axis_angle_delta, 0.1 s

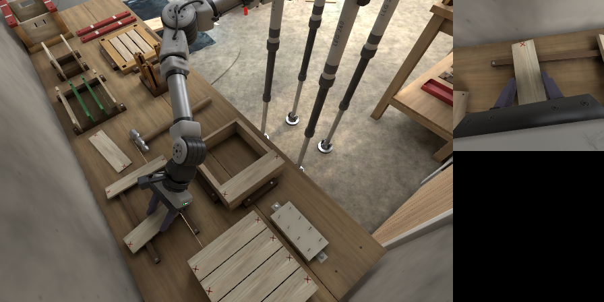R 929 264 26, 68 9 -73, 13 -99 1, 52. Base. Camera 873 578 686, -28 -47 -84, -80 60 -7

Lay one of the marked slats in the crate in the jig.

position: 0.0 0.0 0.9; gripper: 4.0
